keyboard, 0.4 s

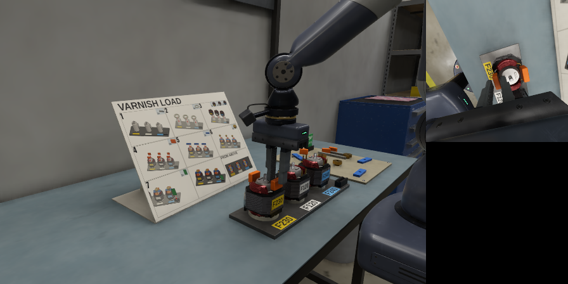R 140 227 590, -1 100 0, -70 0 72, 19. Base. Camera 331, 0 25 97, 100 0 0

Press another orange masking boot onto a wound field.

> a2 r26 w47 e6 z6
